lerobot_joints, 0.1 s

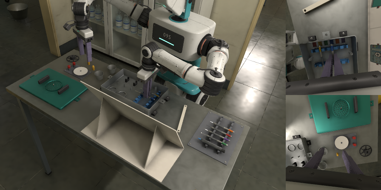R joints 131 51 -120 97 -65 91 -134, 456 -294 985, 0 0 -100, -11 -99 0, 70. L joints 95 30 -85 116 -82 95 7, 365 80 898, 0 0 -100, 98 19 0, 6. Torso joints 278. Base. Camera 1078 686 1714, -56 -50 -66, -70 72 5
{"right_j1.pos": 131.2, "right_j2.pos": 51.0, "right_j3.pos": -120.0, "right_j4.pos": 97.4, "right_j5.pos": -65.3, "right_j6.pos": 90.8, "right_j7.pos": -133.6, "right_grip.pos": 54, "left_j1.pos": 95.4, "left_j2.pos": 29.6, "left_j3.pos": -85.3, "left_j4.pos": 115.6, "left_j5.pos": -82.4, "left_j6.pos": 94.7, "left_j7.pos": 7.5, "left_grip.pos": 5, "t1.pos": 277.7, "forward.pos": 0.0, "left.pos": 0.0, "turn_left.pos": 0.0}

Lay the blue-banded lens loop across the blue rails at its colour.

{"right_j1.pos": 131.2, "right_j2.pos": 51.0, "right_j3.pos": -120.0, "right_j4.pos": 97.4, "right_j5.pos": -65.3, "right_j6.pos": 90.8, "right_j7.pos": -133.6, "right_grip.pos": 54, "left_j1.pos": 95.2, "left_j2.pos": 29.7, "left_j3.pos": -85.4, "left_j4.pos": 115.7, "left_j5.pos": -82.6, "left_j6.pos": 94.6, "left_j7.pos": 7.4, "left_grip.pos": 0, "t1.pos": 277.6, "forward.pos": 0.0, "left.pos": 0.0, "turn_left.pos": 0.0}
